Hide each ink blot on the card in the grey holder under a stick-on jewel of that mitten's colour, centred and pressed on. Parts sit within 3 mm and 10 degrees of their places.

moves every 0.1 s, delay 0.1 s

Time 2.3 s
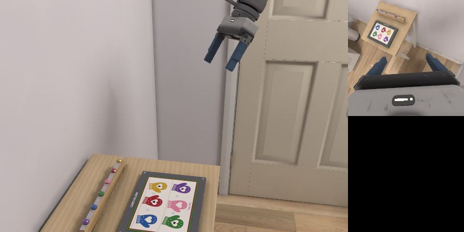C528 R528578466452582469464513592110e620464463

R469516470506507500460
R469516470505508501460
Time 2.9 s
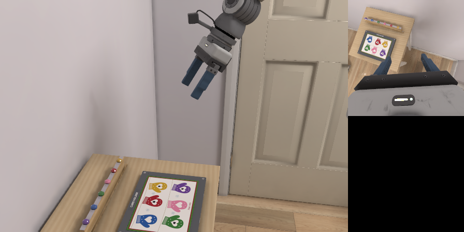C528 R509588448447584487480503598079e605471454

R469519473503510505460
R469519474502510506460
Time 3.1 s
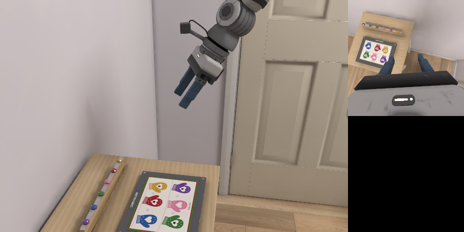C528 R502592443444583492486500599061e599474450

R469520474501510507468
R469522475501511509500
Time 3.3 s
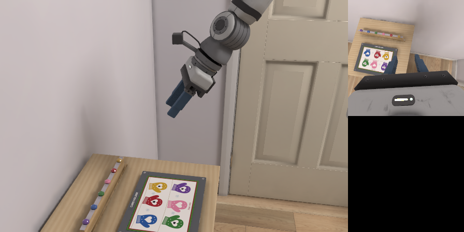C528 R496597438441580497493498600043e594478446

R471523478500511510500
R474523481499511510500
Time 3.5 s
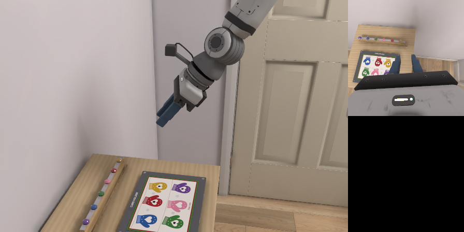C528 R492600434437578501499498600029e588483442

R477522487499510509500
R481521491499508507500
